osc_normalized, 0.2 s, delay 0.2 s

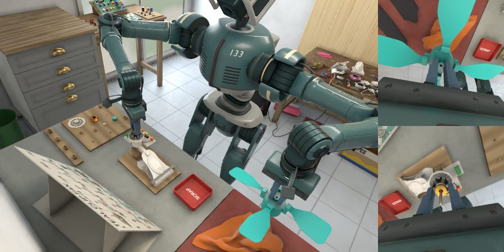R 425 -126 972, -1 1 -100, -27 -96 -1, 31. L 387 415 1076, 0 -1 -100, 2 -100 1, 13. Base. Camera 821 459 1615, -58 -47 -67, -68 73 7

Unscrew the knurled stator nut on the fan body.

[0.000, 0.001, 0.000, -0.002, 0.013, -0.656, 0.44, 0.000, 0.000, 0.000, 0.000, 0.000, 0.000, 1.00, 0.000, 0.000, 0.000]
